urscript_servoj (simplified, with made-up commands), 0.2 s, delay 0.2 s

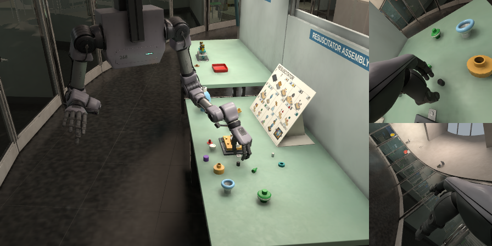R joints -20 14 135 -23 -35 16, 450 -343 342, 69 -31 -65, 71 12 69, 96, tips 15 -12 123, 26 105 124, 5 106 125, -16 106 122, -40 102 103. L joints -11 15 101 3 -54 20, 420 373 49, -1 0 -100, -97 -23 0, 41, tips 15 -18 125, 23 -75 125, 5 -75 125, -11 -40 66, -27 -37 59. Torso joints 514. Base. Camera 1561 -398 916, -82 35 -45, 40 92 -2
right: servoj([-0.3526, 0.2364, 2.3498, -0.3988, -0.6193, 0.2734])
right: rq_move(0)
right: set_thumb([0.015, -0.012, 0.123])
right: set_index([0.026, 0.105, 0.124])
right: set_middle([0.005, 0.106, 0.125])
right: set_ring([-0.016, 0.106, 0.122])
right: set_little([-0.040, 0.102, 0.103])
left: servoj([-0.1977, 0.2556, 1.7637, 0.0456, -0.9479, 0.3438])
left: rq_move(145)
left: set_thumb([0.015, -0.018, 0.125])
left: set_index([0.023, -0.075, 0.125])
left: set_middle([0.005, -0.075, 0.125])
left: set_ring([-0.011, -0.040, 0.066])
left: set_little([-0.027, -0.037, 0.059])
set_torso([0.514])
set_base([0.000, 0.000, 0.0000])

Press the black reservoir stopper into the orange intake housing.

right: servoj([-0.3539, 0.2389, 2.3501, -0.3983, -0.6192, 0.2761])
left: servoj([-0.1604, 0.2443, 1.7301, 0.0752, -0.9402, 0.2732])
left: set_index([0.023, -0.075, 0.126])
left: set_ring([-0.012, -0.040, 0.065])
